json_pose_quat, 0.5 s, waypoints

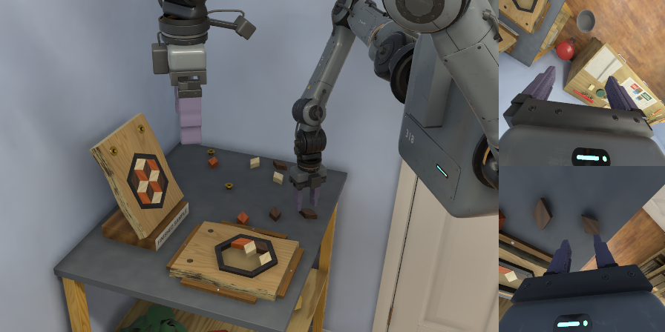R 156 -489 913, 0 -1 -100, -96 -27 0, 44. L 530 72 1472, 0 0 -100, 0 100 0, 94. Base. Camera 586 842 1839, -17 -85 -50, -98 18 2
{"right": {"position": [0.156, -0.489, 0.913], "rotation": [0.001, 0.797, -0.603, 0.002], "gripper": 0.044}, "left": {"position": [0.530, 0.072, 1.472], "rotation": [0.001, 0.000, 1.000, -0.001], "gripper": 0.094}, "base": [0.000, 0.000, 0.000]}

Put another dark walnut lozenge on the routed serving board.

{"right": {"position": [0.138, -0.510, 0.909], "rotation": [0.002, 0.805, -0.594, 0.002]}, "left": {"rotation": [0.001, 0.000, 1.000, 0.000]}}
